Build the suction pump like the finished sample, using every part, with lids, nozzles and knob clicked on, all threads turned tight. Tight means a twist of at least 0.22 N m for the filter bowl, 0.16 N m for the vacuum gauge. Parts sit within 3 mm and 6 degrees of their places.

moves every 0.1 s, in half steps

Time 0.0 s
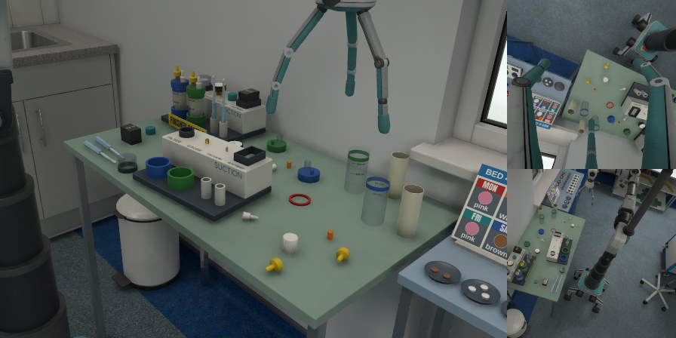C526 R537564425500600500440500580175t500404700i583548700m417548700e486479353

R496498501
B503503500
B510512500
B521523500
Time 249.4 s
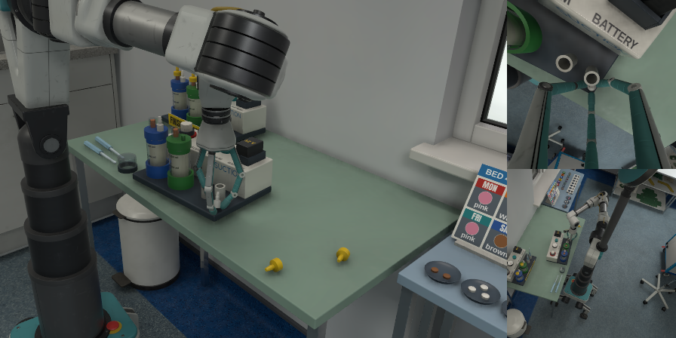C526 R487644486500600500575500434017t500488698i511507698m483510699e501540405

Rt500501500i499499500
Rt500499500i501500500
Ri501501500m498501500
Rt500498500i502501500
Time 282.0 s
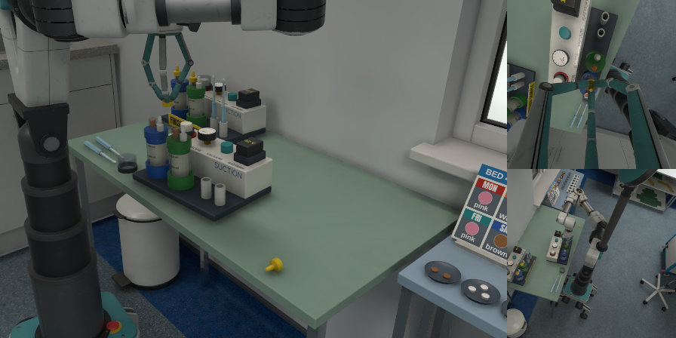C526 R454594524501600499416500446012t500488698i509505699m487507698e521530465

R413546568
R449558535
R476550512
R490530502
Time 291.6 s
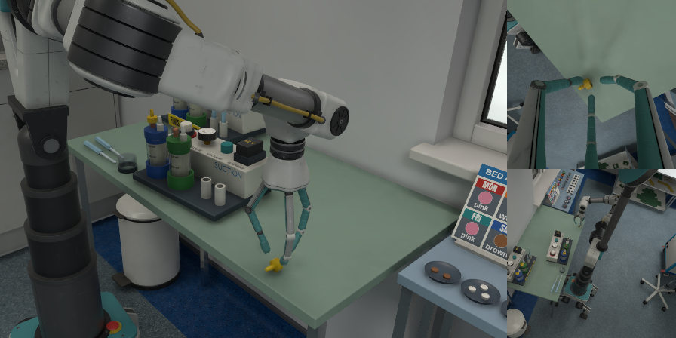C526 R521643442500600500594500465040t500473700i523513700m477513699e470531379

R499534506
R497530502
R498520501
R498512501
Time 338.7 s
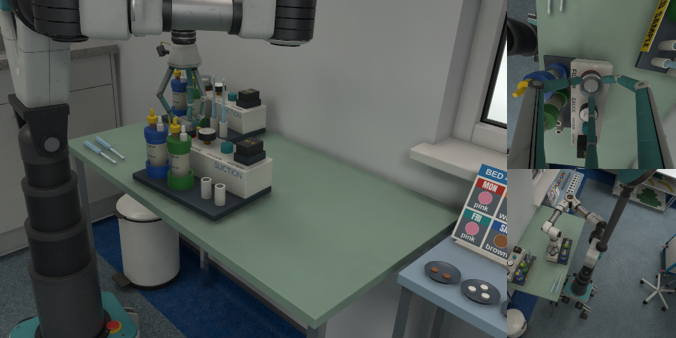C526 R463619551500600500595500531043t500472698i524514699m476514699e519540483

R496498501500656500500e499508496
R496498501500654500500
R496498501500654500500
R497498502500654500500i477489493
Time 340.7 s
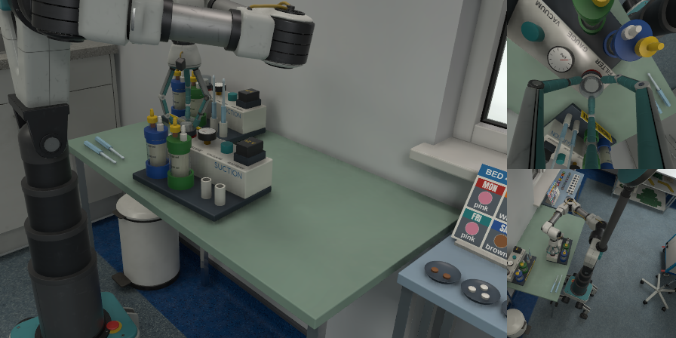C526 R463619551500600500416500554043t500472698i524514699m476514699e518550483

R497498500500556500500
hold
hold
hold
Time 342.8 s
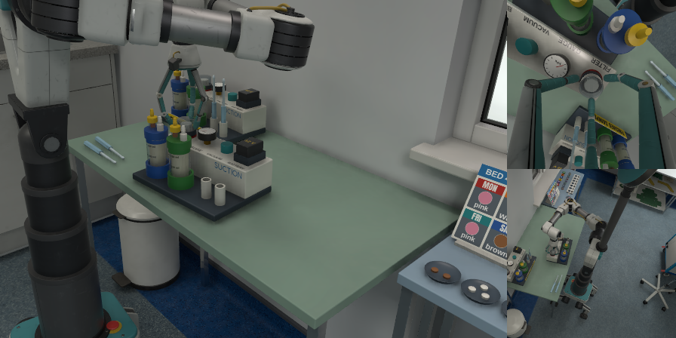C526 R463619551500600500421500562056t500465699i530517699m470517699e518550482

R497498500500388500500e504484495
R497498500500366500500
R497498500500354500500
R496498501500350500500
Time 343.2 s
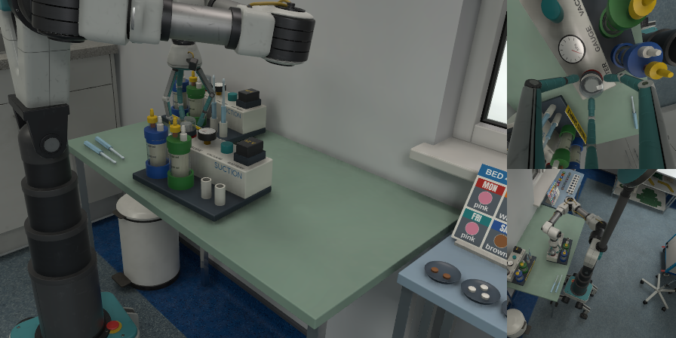C526 R463619551500600500400500503056t500465700i530517699m470517699e518548482

R496498501500348500500
R496498501500348500500e504482495
R498498501500346500500
R498498501500346500500
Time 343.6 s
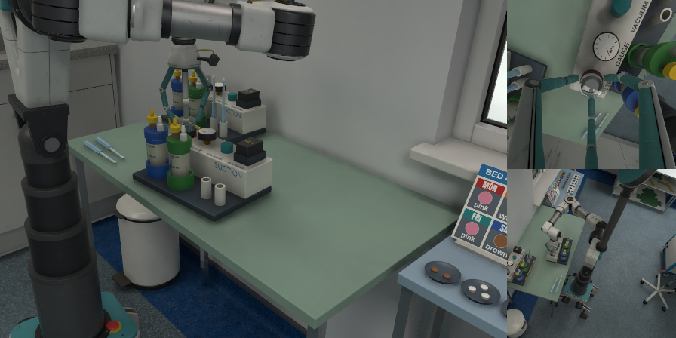C526 R462619551500600500429500430056t500465700i530517699m470517699e519546483

R498498501500346500500
R497498500500346500500
R497498500500346500500
R497498500500346500500e504484492
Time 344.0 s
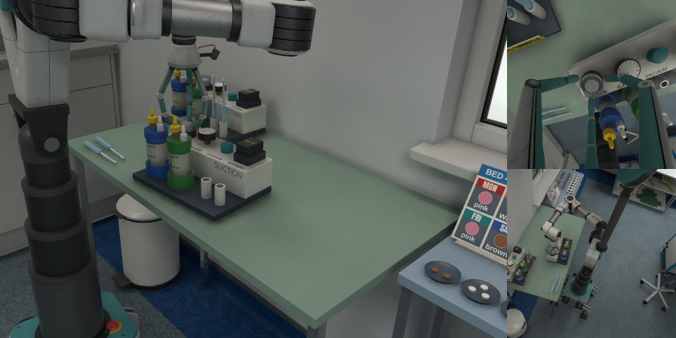C526 R463619551500600499502499400056t500465700i530517699m470517699e519544483

R497498500500346500500
R496498501500348500500
R496498501500348500500
R496498501500348500500
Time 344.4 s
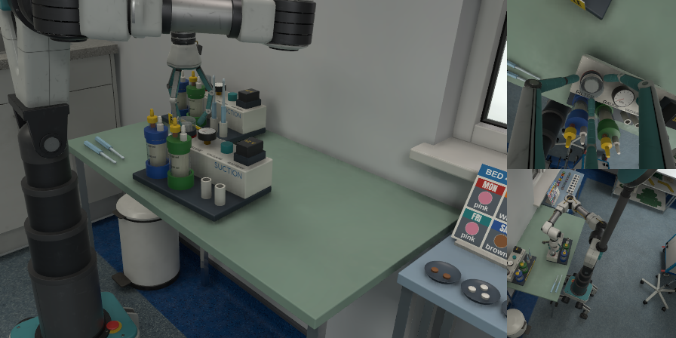C526 R462619551500600500574499433056t500465700i530517699m470517699e519542483

R498498501500346500500
R498498501500346500500e503488493
R498498501500346500500
R497498500500346500500
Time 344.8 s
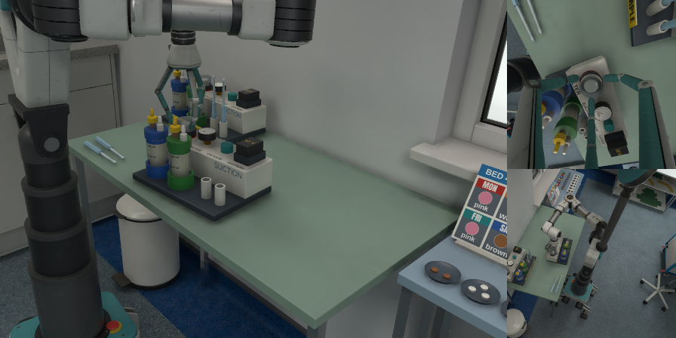C526 R463619551501600500600499508056t500465700i530517699m470517699e519540484

R497500500498346501500
R497500500498358501500
R498498501500376500500
R498498501500410500500e503488493
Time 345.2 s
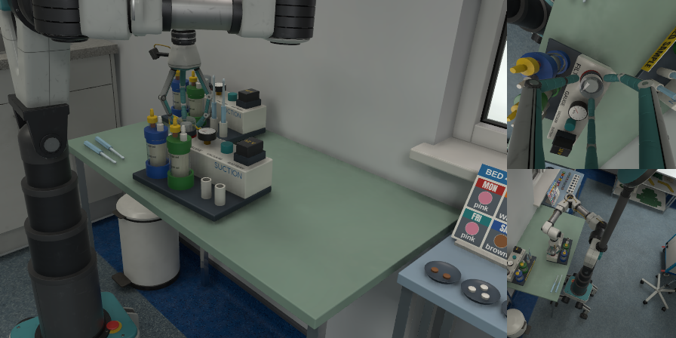C526 R463619551500600500566500575056t500465700i530517699m470517699e519539484

R497498500500446500500
R497498500500474500500
R496498501
hold
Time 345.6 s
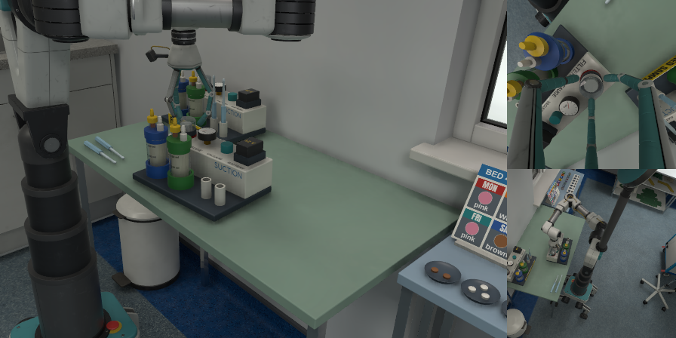C526 R463619551500600500547500588056t500465700i530517699m470517699e519538483

hold
Rt500501500i499500500
Rt500505500i496498500m504498500
hold
Rt500505500i496498500m504498500
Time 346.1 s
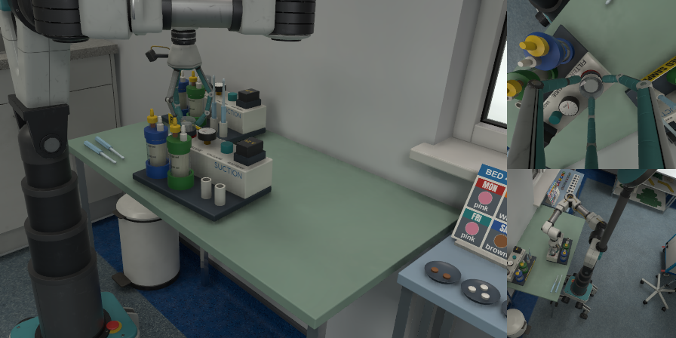C526 R463619551500600500546500589048t500469700i527515699m474515699e519538483

Rt500505500i496498500m504498500
Rt500501500i496497500m504498500
Rt500501500i499499500m500499500
Rt500507498i492495498m508495498
Rt500515496i484491495m516490495
Rt500519495i479488493m522487493
hold
Rt500517495
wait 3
R498498501500516500500
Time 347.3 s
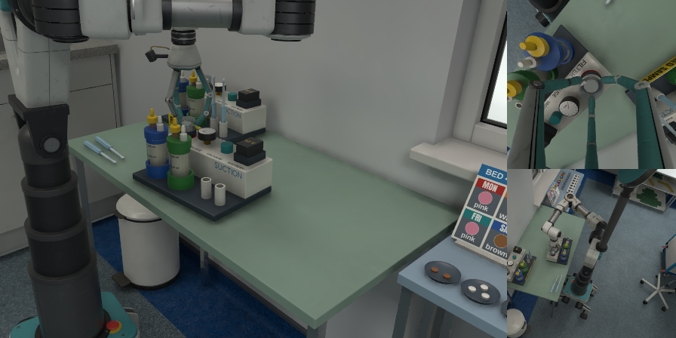C526 R462619551500600500547500589043t500472699i524514699m476515699e519538484

R498498501500542500500
R498498501500578500500
R498498501500610500500
R498498501500632500500
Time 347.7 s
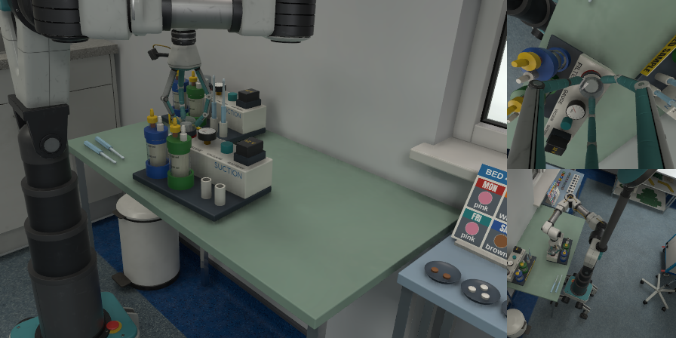C526 R463619551500600500572500569043t500472699i524513699m476515699e519539483

R498498501500644500500
R498498501499648498500
R497498500499650498500t500516496i479489493m519486493e499508498
R496498501500650500500
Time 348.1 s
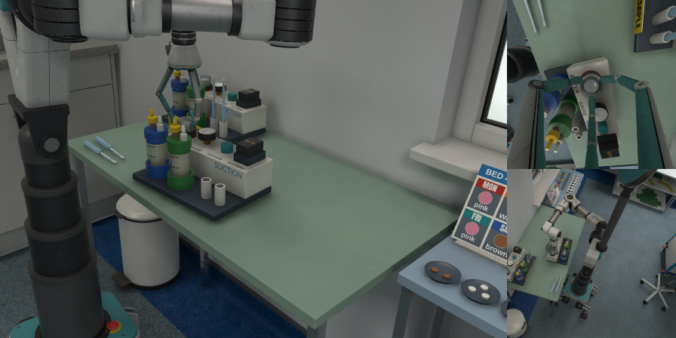C526 R463619551500600500600500500043t500472699i524513699m476515699e519541483

R496498501500650500500
R497498500500650500500
R497498500500650500500
R496498501500650500500e499508496
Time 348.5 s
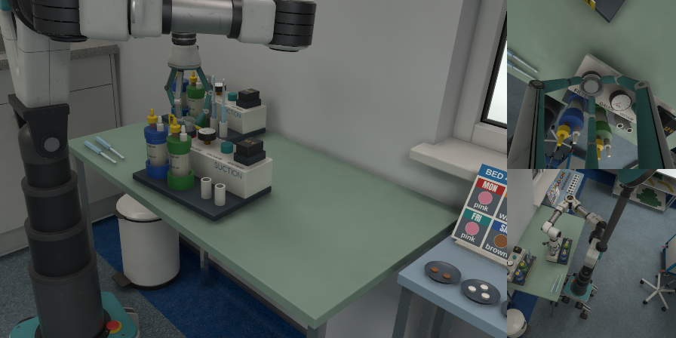C526 R463619551500600500577500436043t500472699i524514699m476515699e519542483

R496498501500650500500
R496498501500650500500
R496498501500650500500
R496498501500652500500i478490493m519485493
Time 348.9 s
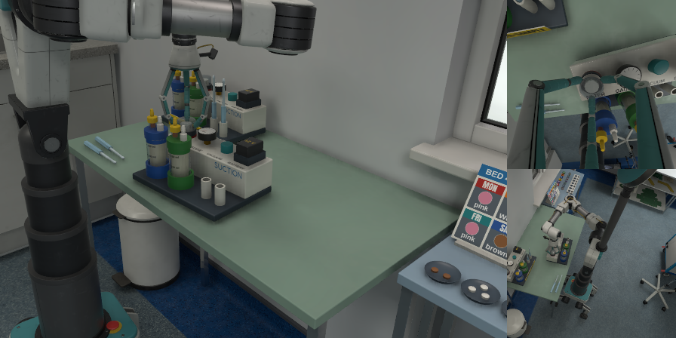C526 R463619551500600500498500400043t500472699i524514699m476515699e519544483

R496498501499650498500
R496498501499640498500e499510498
R496498501499622498500
R496498501500598500500
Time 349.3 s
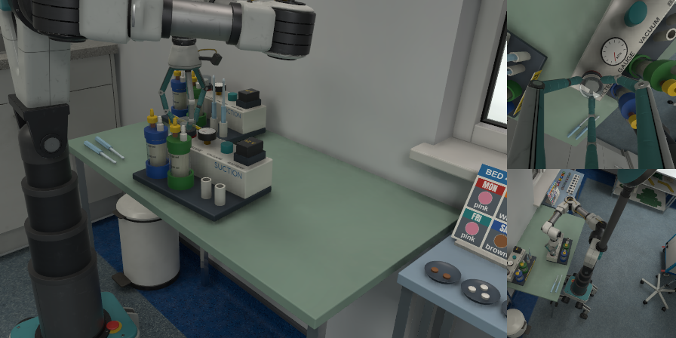C526 R463619551500600499430500428043t500472699i524514699m476515699e519546483

R496498501500576500500
R496498501500560500500
R497498502500550500500
R496498501500546500500
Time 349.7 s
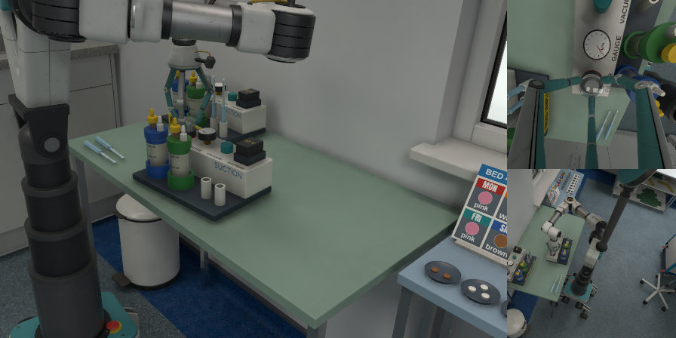C526 R463620551500600500409500459043t500472699i524514699m476515699e519547483

R496498501500544500500
R496498501500544500500
R497498502500544500500
R497498502500546500500
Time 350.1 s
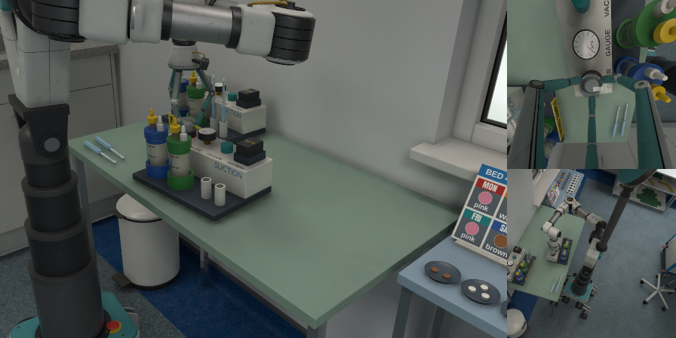C526 R463620551500600500402500481043t500472699i524513699m477515699e518548482

R496498501499546498500i477492493m518484493
R496498501499546498500
R496498501500546497500i476493493m516482493
R496498501502540499500
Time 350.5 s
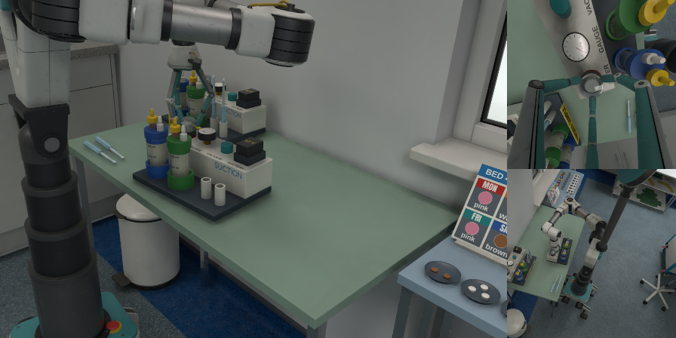C526 R463620551500600499400500505042t500472699i526511699m478516699e518549483

R497496500500532500500i475495493m515481494e503496491
R497496500500524500500
R497498500500496500500i473497493m513479494
hold
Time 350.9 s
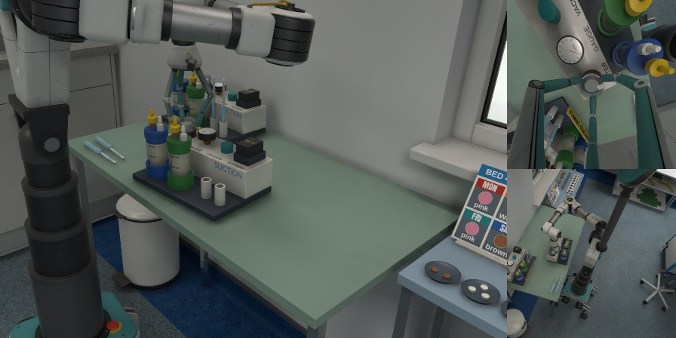C526 R463620551500600500401500517042t500472699i526511699m478516699e518548483

Ri473499492m513478493
hold
hold
Rt500512497i482495495m513487495
Rt500504499i493499499m504494499
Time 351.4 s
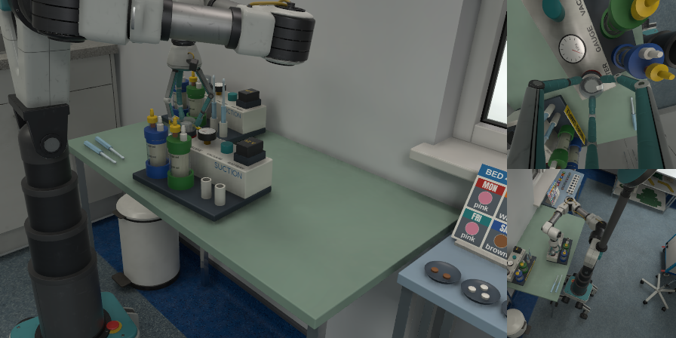C526 R463620551500600500401500511042t500472699i525512699m477515699e518548483

Rt500499500i501500500m499500500
Rt500499500i501501500
Rt500499500i501502500m498500500
Rt500498500i501502500m498500500
Rt500494500i504504500m494502500
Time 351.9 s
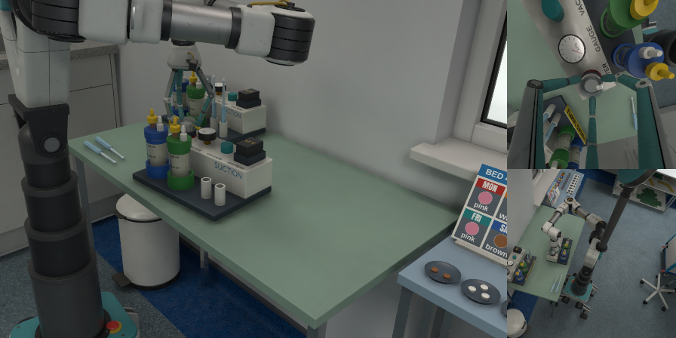C526 R463620551500600500401500512048t500469699i527513699m475517699e518548482

Rt500494500i505504500m494502500
Ri503504500
Rm497500500
hold
hold
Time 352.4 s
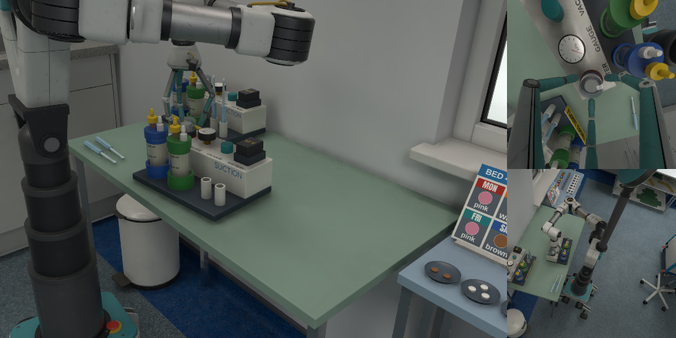C526 R463620551500600500401500512060t500463699i531518699m468518699e518548482

R497484502
R497468502
R497456502
R496454501
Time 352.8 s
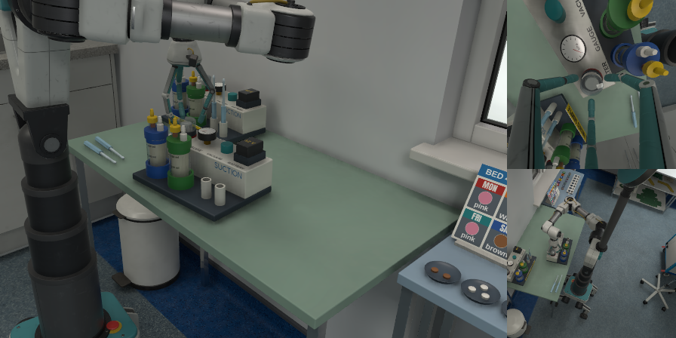C526 R463616551500600500401500512060t500463699i531518699m468518699e519547483

R497466500
R497478500
hold
hold
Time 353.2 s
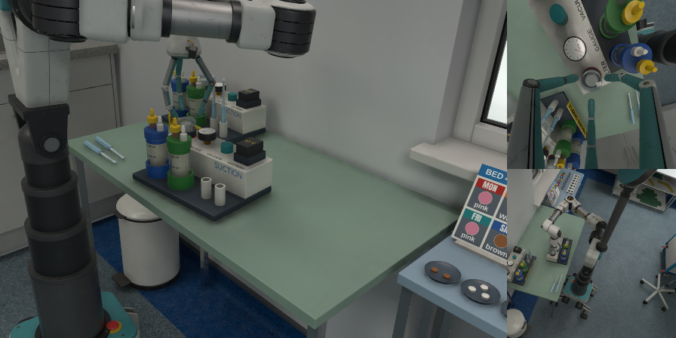C526 R462612551500600500401500512060t500463699i531518699m468518699e519545483

hold
hold
R482478505500498500500t500505500i495498500m504498500
R463464514500492500500t500510500i491495500m509495500
R428476526500478500500t500511500i490494500m510494500
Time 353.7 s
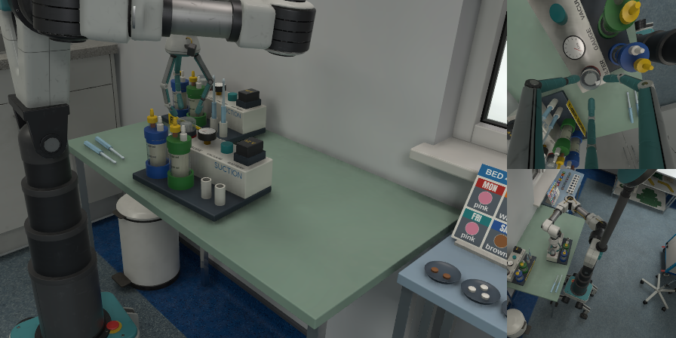C526 R461610551500600500401500511050t500469699i527516699m472516699e518544485

R394506537499464498500t500511500i490494500m510494500
R369536547499452498500t500503499i496497499m504498499
R357552551500444500500t500515496i481489494m519489494
R353556551500438500500t500503501i498499501m502499501
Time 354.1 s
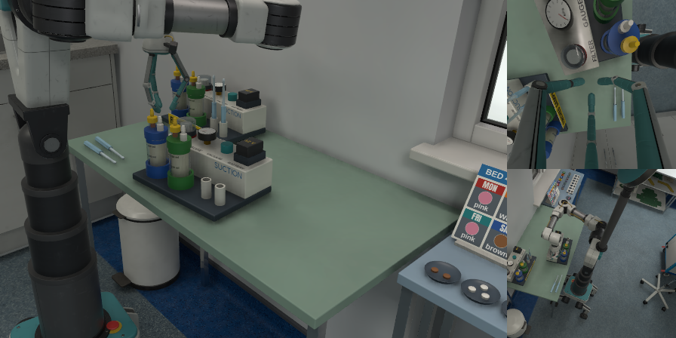C526 R444613558501600500401501490024t500480698i515508697m484509697e512546503

R353558548501436502500t500507498i490494497m510494497
R355558550501436502500t500495502i508505503m493504503
R356562549501438502500
R367576547500442500500i507504503
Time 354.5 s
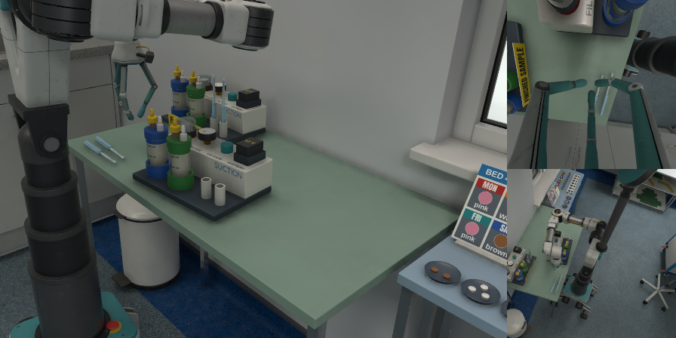C526 R422622565500600499410500457022t500482698i515508699m485508698e499551523

R384590540502450499500t500499501
R416596527503464500500
R451588514503480500500
R479564505
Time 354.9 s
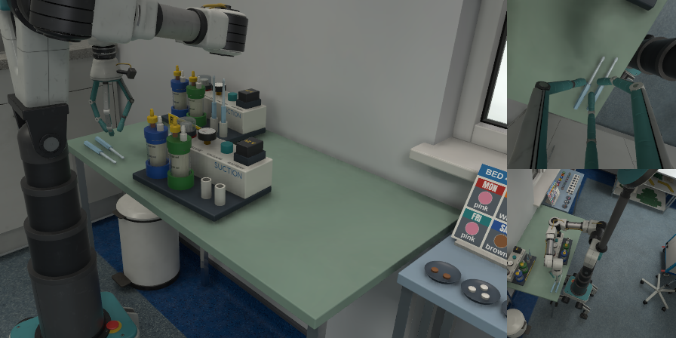C526 R407636571501600500422500438025t500481699i517510700m483509699e487559534

R491538501
hold
R497506500
hold
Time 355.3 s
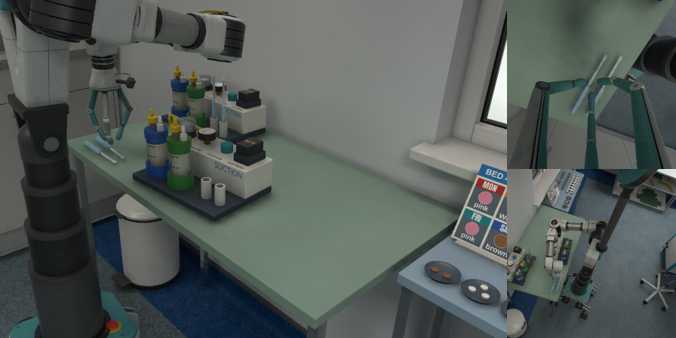C526 R406641571500600500422501437025t500481699i517510700m483509699e486561533

hold
hold
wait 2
R497510500
R497522500
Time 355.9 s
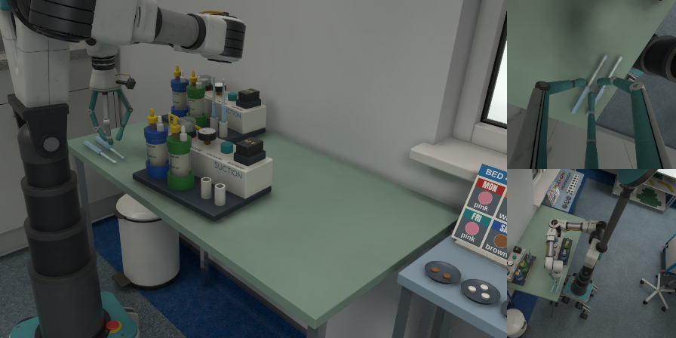C526 R406642571500600500422500437025t500481699i517510700m483509699e486562533

R499532498
R498534497
R498536497
R498534497
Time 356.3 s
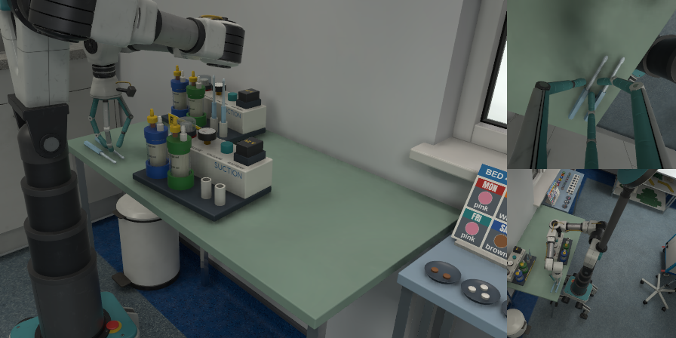C526 R406647570500600500422500437025t500481699i517510700m483509699e486564533

hold
R497514500
hold
hold
hold
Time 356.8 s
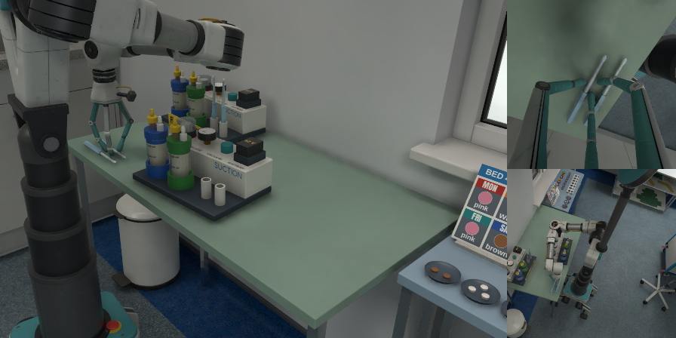C526 R406650570500600500422500437025t500481699i517509699m483509699e485566532

Rt500505500i495498500m504498500
hold
Rt500505500
Rt500505500i496497500m504498500
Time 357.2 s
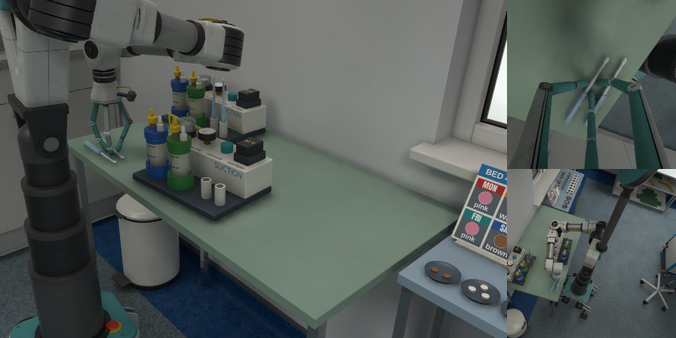C526 R406650570500600500422500437016t500486699i512508699m487508699e485566532

Rt500505500i496497500m503498500
Rt500505500i496497500m503498500
Rt500499500i496497500m504497500
Ri495497500
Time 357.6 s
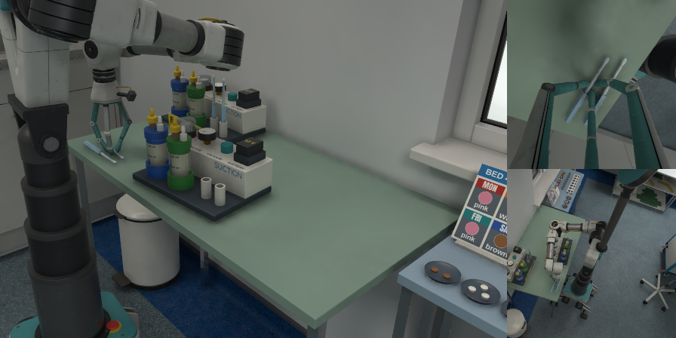C526 R406650570500600500422501437012t500488700i511506700m489507700e485566532

Ri499499500m505497500
Rm505497500
Rm505497500
Rm505496500
Rt500505498i495497498m504496498
Rt500509497i489494496m509494496
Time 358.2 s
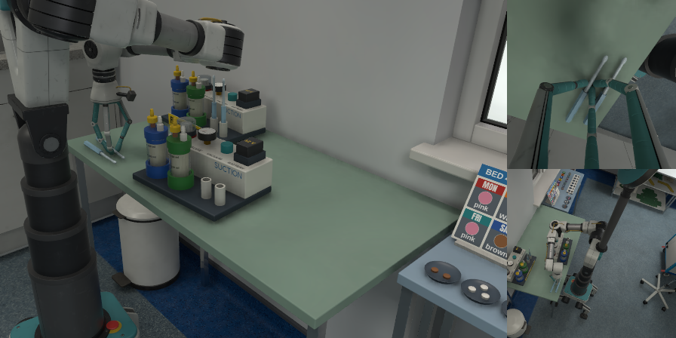C526 R406650570500600500422500437007t500486700i508505700m495504700e485566532

Rt500513496i485491494m513491493
Rt500512496i488492495
Rt500512496
Ri490493495
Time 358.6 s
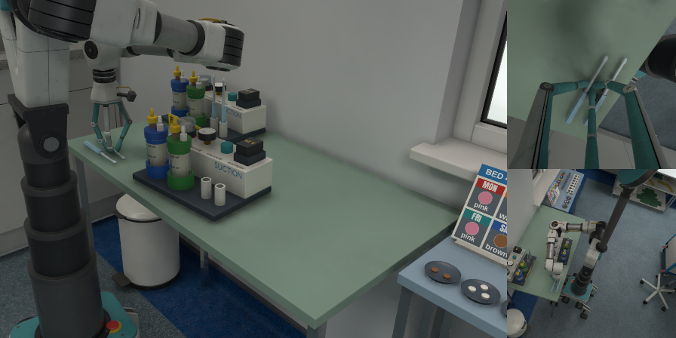C526 R406650570500600500422501437003t500488699i505504699m496504699e485566532

hold
hold
R497466500
R498428501
R498382501
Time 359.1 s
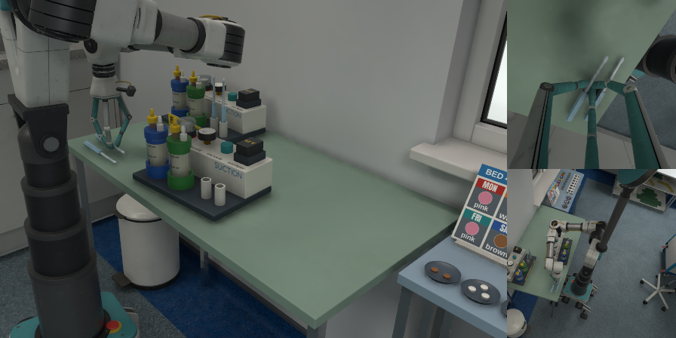C526 R406644570500600500422501437003t500488699i505504698m496504699e486564533

R503354498501506502500
R511344488507524510500
R526348475514546517500
R543366460518564526500
